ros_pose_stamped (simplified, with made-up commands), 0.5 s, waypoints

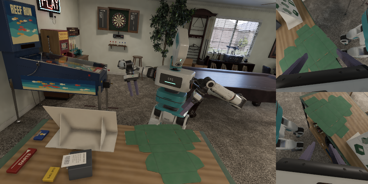R 397 -202 1040, 16 44 -88, 98 -19 8, 60. L 394 209 1040, 17 -44 -88, -98 -20 -8, 128. Base. Camera 1403 409 1548, -80 -46 -38, -53 84 9
right_pose: {position: {x: 0.3974, y: -0.2020, z: 1.0402}, orientation: {x: -0.742, y: -0.625, z: -0.209, w: 0.122}}
right_gripper: {position: 0.0600}
left_pose: {position: {x: 0.3939, y: 0.2092, z: 1.0397}, orientation: {x: 0.746, y: -0.621, z: 0.211, w: 0.119}}
left_gripper: {position: 0.1280}
base: {forward: 0.0000, left: 0.0000, turn_left: 0.000}

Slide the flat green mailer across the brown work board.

right_pose: {position: {x: 0.3965, y: -0.2024, z: 1.0405}, orientation: {x: -0.742, y: -0.625, z: -0.211, w: 0.122}}
left_pose: {position: {x: 0.3942, y: 0.2088, z: 1.0397}, orientation: {x: 0.745, y: -0.621, z: 0.210, w: 0.119}}
base: {forward: 0.0517, left: 0.0061, turn_left: 0.220}
